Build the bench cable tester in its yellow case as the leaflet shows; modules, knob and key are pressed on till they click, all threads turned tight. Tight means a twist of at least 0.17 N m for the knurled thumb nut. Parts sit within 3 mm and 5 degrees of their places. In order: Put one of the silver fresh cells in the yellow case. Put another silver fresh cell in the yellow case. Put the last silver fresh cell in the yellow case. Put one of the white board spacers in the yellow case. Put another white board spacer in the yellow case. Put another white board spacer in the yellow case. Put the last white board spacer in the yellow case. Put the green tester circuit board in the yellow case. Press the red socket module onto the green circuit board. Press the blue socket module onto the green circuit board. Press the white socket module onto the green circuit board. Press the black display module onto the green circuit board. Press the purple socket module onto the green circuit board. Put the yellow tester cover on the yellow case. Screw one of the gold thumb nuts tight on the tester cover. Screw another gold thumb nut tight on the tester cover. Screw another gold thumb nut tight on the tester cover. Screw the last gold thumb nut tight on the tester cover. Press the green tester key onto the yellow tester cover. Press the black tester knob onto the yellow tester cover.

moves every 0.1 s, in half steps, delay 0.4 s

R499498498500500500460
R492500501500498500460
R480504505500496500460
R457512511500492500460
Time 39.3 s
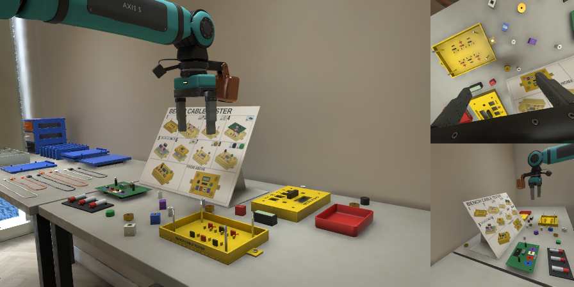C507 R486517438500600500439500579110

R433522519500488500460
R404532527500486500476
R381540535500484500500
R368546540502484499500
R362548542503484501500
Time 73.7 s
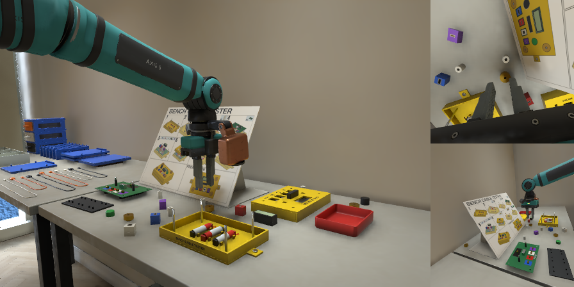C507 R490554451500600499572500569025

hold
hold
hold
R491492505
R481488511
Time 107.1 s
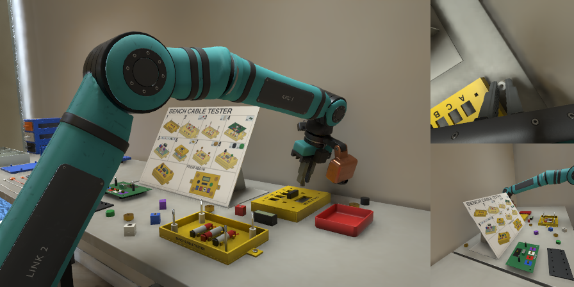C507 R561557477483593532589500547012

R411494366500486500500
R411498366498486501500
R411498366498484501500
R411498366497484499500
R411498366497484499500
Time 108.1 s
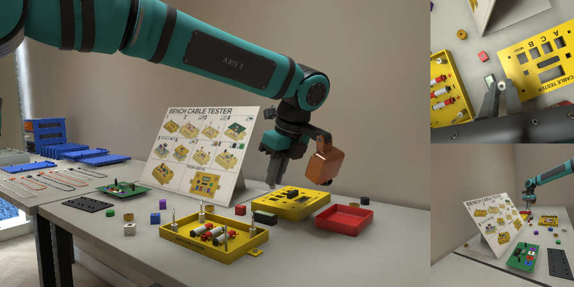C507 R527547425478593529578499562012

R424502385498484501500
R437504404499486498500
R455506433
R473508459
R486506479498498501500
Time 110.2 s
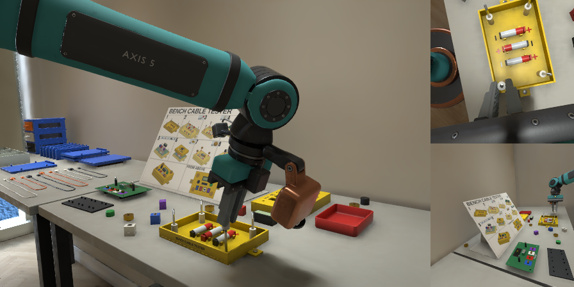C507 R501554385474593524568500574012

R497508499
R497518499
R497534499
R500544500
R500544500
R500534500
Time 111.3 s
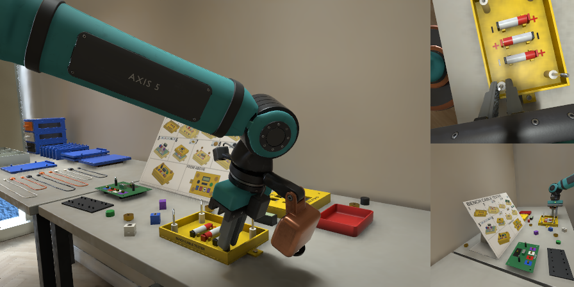C507 R501564385474593524568500574012

R497474499
R498464501
R495456504
R485440518
R471428538499500498507
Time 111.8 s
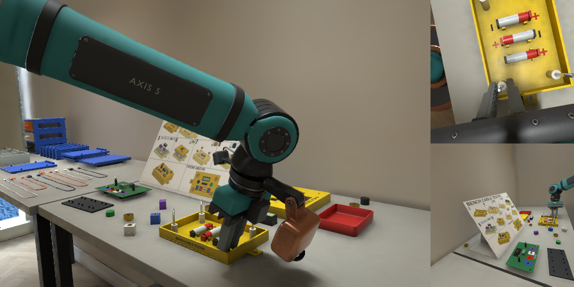C507 R501564385473593524568500574016

R449436571497500497500
R429456599494500494500
R416480618493500492500
R410492625493500492500
R408496625493500492500
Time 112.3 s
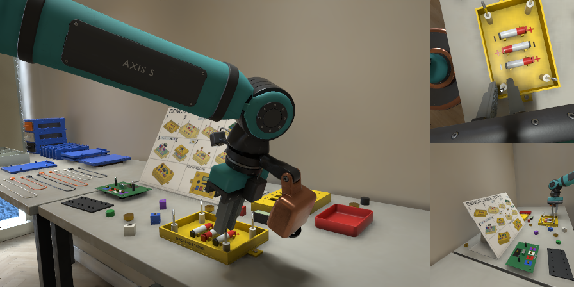C507 R498553389474594524568500574024

R408500625493500492500
R409500627493500492500
R409500627493500492500
R409500627495500491500
R409500627495500491500
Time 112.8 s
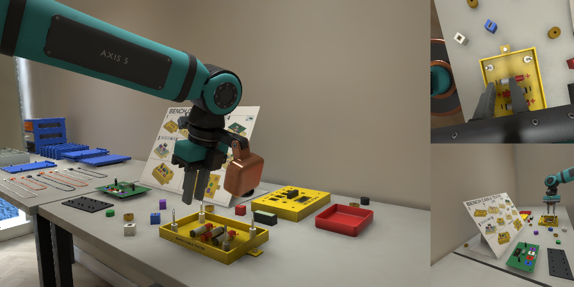C507 R481549413480596518568501574023

R408500625495500491500
R409500627493500492500
R409498627493500492500
R409500627493500492500
R410500625493500492500
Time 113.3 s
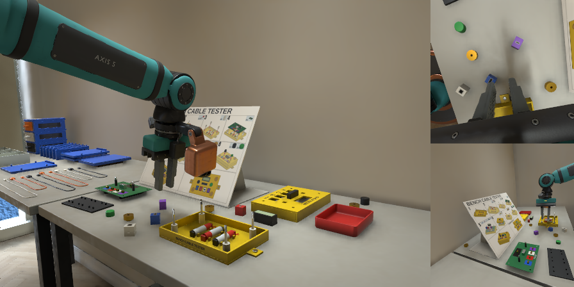C507 R462550440487598512567500574023

R410500625493500492500
R411500627493500492500
R410502625493500492500
R419506613493500492500
R430510597494500494500
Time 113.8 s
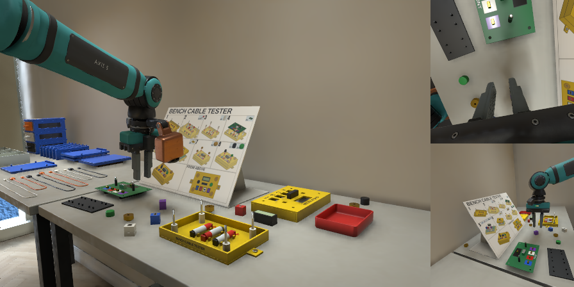C507 R441550470494600505568500574023

R452516568
R471520538
R488516515
hold
hold
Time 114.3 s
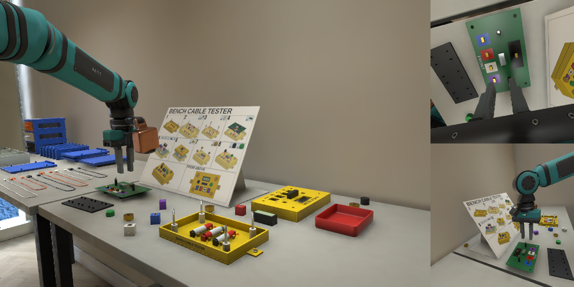C507 R426551491500600500567500574023

hold
hold
hold
hold
R501496496
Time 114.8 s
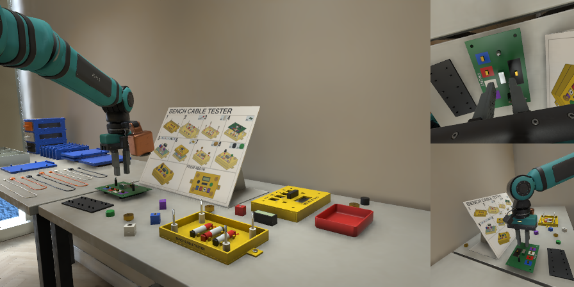C507 R424554495500600500568500574023

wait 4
R501508496
R501520496
R501536496
R499544498
R499544498
R499536498
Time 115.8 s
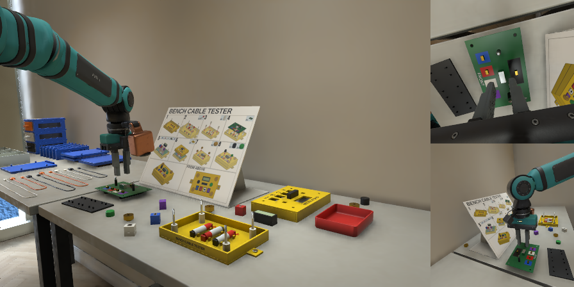C507 R424555495500600500568500574023

R499522496
R499510496500500500476
hold
hold
hold
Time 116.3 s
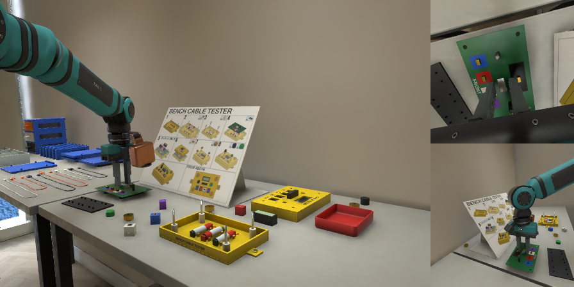C507 R424563495500600500568500574023

R501496497
R501488497
R501476497
R502462495
R509450488
R526438465
R546432437
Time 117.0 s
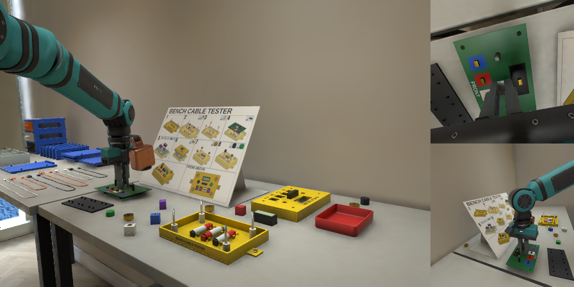C507 R424564494500600500568500574011

R569440408
R586458387
R595478378
R598488374
R598494374
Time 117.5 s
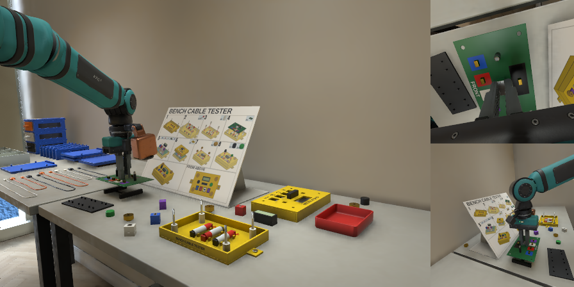C507 R429553488500600500568500574011

R599498372
R599498372
R599498372
R600498374
R599498372
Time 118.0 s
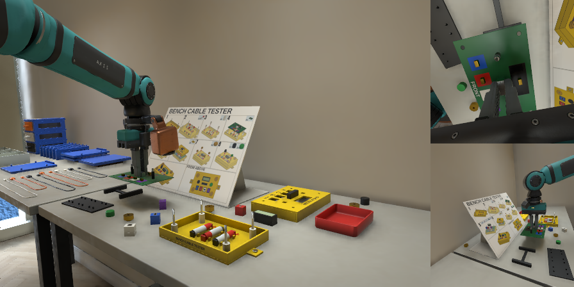C507 R449549463499600500567500574011

R599498372
R597498373
R598500374
R595500378
R585502392
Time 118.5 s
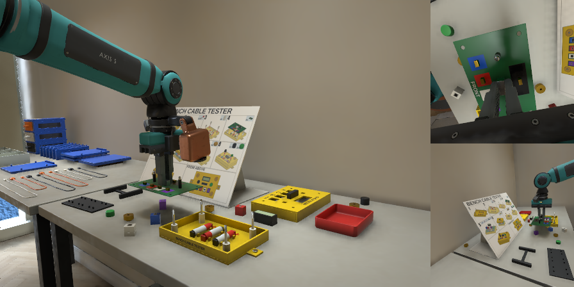C507 R470549437499600500567500574011

R570504410
R550508436
R530510460
R514506480
hold
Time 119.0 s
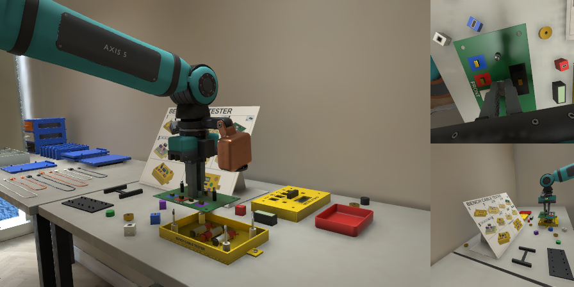C507 R490549412499600501568500574011

R501498497
hold
hold
hold
hold
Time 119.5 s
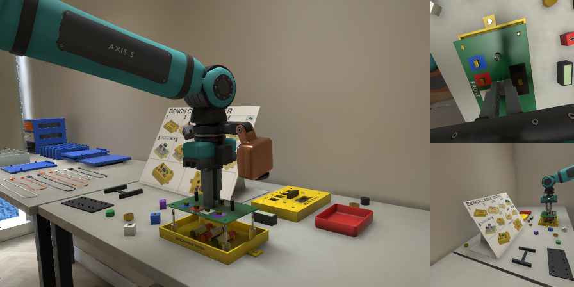C507 R495551405500600500568500574011

R498498501
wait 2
R497502499
R497506499
R497508499
R498508501
R498506501
R497508499
R497512499
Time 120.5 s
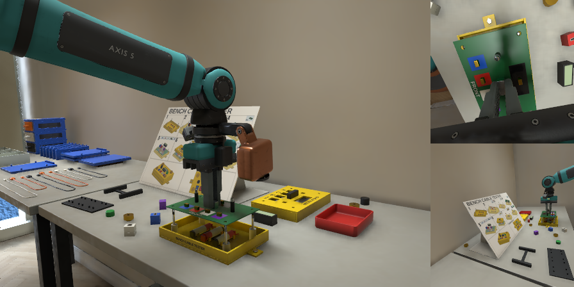C507 R495552405500600500568500574011

R497518499
R499520498
R499518498
R499510498502500499500
hold
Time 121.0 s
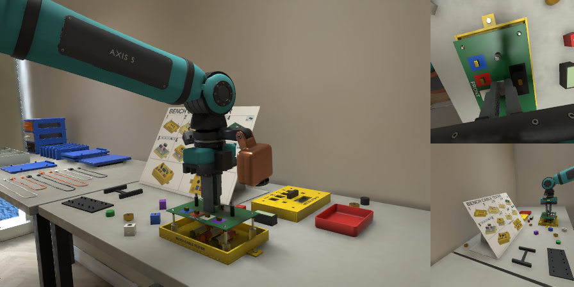C507 R495555405500600500568500574011

hold
hold
R498506501
R498514501
R498520501
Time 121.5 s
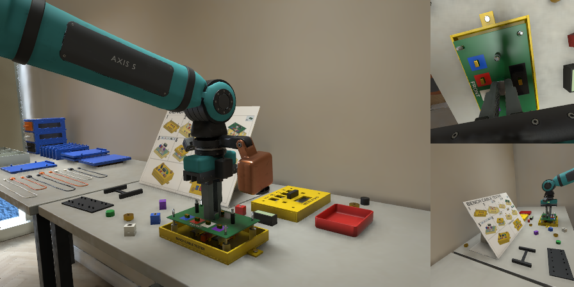C507 R495558405500600500568500574011

R497520499
R497514499
R497506499500500500510
R500500500500500500509
hold
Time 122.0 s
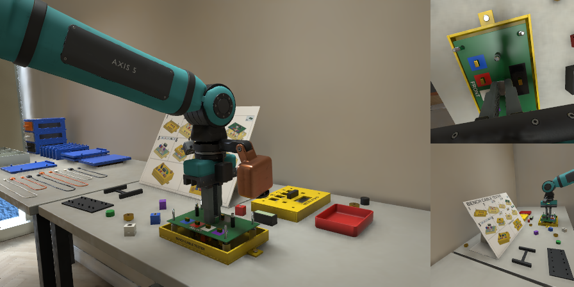C507 R495560405500600500568500574011

hold
R497496499
R497488499
R497478499
R500468500
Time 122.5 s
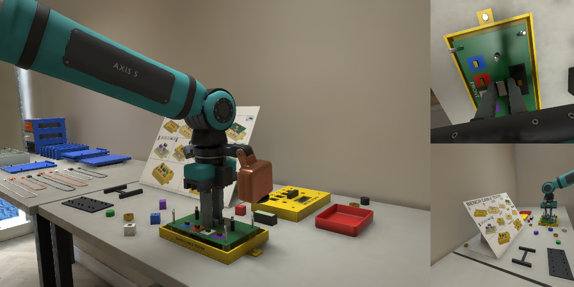C507 R495562405500600500568500574020

R502464506
R509462520500506500500
R520462538500518500514
R527470552500540500500
R531478559500562500500
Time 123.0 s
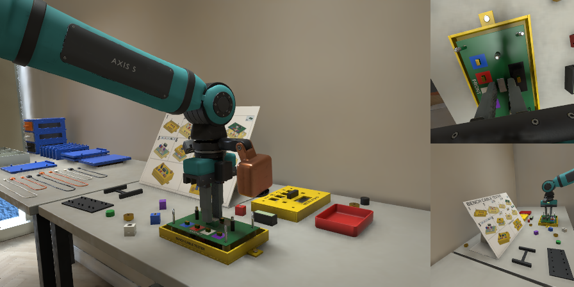C507 R495557406500600500568500574020

R530486562500578500500
R529490560500584500500
R524494551502586499500
R521498541502586499500
R522500543502588499500
